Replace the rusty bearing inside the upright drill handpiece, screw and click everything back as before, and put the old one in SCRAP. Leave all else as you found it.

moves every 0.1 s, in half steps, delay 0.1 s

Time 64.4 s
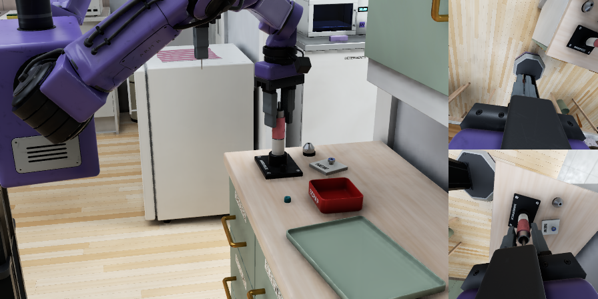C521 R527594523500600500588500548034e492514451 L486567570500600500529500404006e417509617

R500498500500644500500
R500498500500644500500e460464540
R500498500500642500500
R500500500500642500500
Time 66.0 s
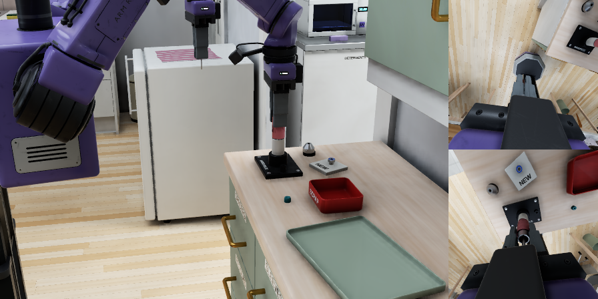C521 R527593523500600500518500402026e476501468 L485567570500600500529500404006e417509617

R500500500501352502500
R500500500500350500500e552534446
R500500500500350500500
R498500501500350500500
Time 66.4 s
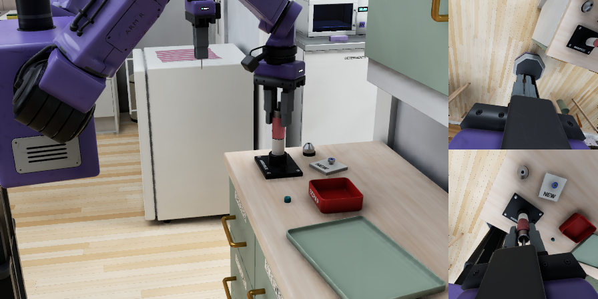C521 R527593523500600500587500451026e484505459 L486567570500600500529500404006e417509617

R498500501500352500500
R498500501500352500500e543550460
R498500501500352500500
R498500501501350502500
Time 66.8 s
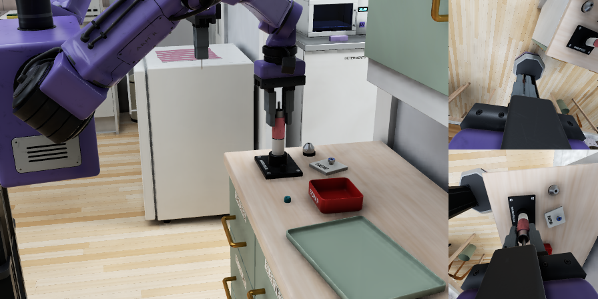C521 R527593523500600500593500538026e492512451 L486567570500600500529500404006e417509617

R498500501501350502500
R498500501501350502500e532554473
R498500501500352500500
R498500501500352500500
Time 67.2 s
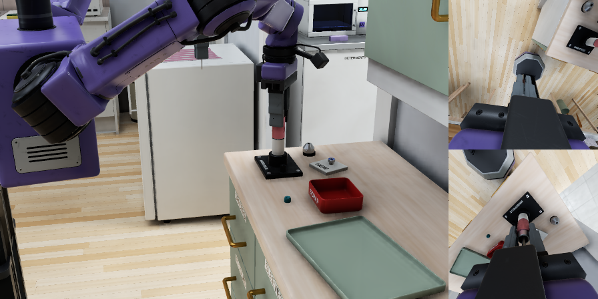C521 R527593523500600500528500596026e498521446 L486567570500600500529500404006e417509617

R498500501500350500500e525556484
R498500501500350500500
R497500500500350500500
R499500498500352500500e517552490
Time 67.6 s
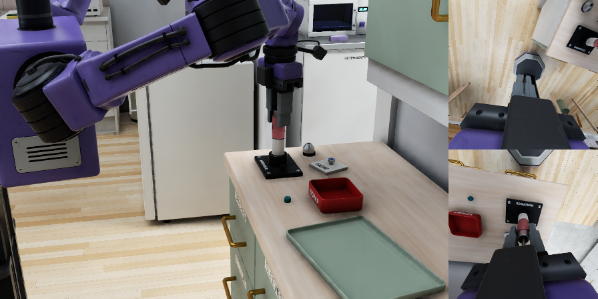C521 R527593523500600500443500582026e502530443 L486567570500600500529500404006e417509617

R499500498500350500500
R499500498500358500500
R500500500500400500500
R500500500500448500500
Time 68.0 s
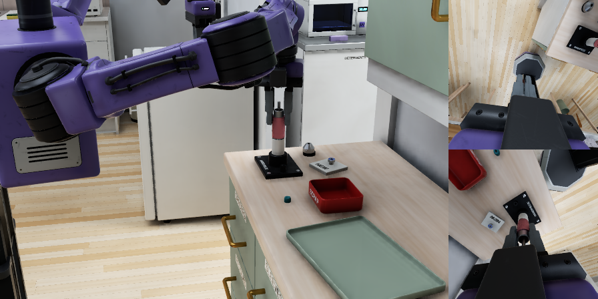C521 R527593523500600500400500507026e505539442 L486567570500600500529500404006e416509617

hold
hold
hold
R500500500500548500510e497490500
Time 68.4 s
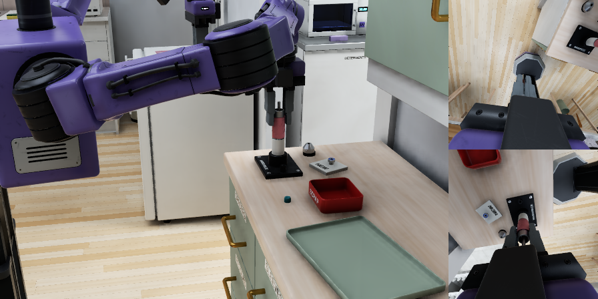C521 R527593523500600500401500484026e505541442 L485567570500600500529500404006e417509617

R500500500500596500508
R499500498500632500500
R500498500500640500500e485454504
R500498500500642500500
